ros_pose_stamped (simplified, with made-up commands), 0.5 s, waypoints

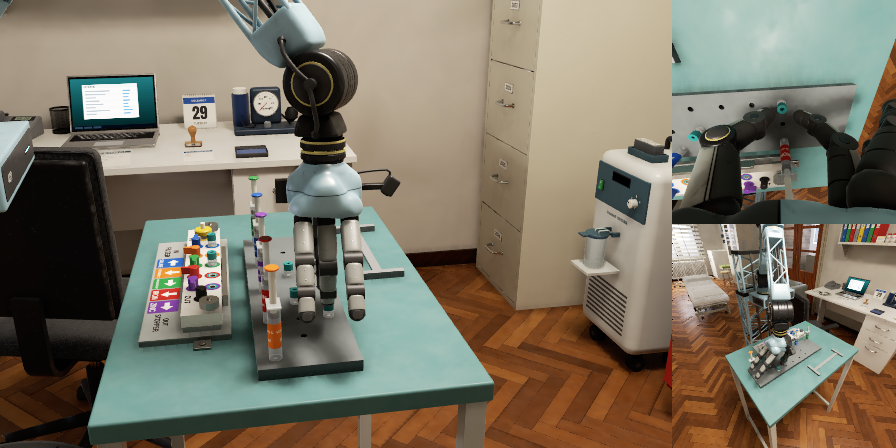R 615 -392 66, -1 -6 -100, -20 -98 6, 23, tips 0 -24 176, 30 124 157, 0 22 178, -30 124 157. Camera 395 -1228 466, 25 91 -34, 96 -27 -1
pose: {position: {x: 0.6146, y: -0.3918, z: 0.0659}, orientation: {x: 0.994, y: -0.102, z: -0.001, w: 0.032}}
gripper: {position: 0.0228}
thumb: {thumb_x: 0.0000, thumb_y: -0.0240, thumb_z: 0.1759}
index: {index_x: 0.0303, index_y: 0.1240, index_z: 0.1574}
middle: {middle_x: 0.0000, middle_y: 0.0221, middle_z: 0.1783}
ring: {ring_x: -0.0303, ring_y: 0.1242, ring_z: 0.1571}

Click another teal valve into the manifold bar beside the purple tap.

pose: {position: {x: 0.6162, y: -0.3917, z: 0.0439}, orientation: {x: 0.994, y: -0.102, z: 0.000, w: 0.030}}
gripper: {position: 0.0203}
thumb: {thumb_x: 0.0000, thumb_y: -0.0220, thumb_z: 0.1759}
index: {index_x: 0.0303, index_y: 0.1238, index_z: 0.1575}
middle: {middle_x: 0.0000, middle_y: 0.0201, middle_z: 0.1783}
ring: {ring_x: -0.0303, ring_y: 0.1239, ring_z: 0.1574}
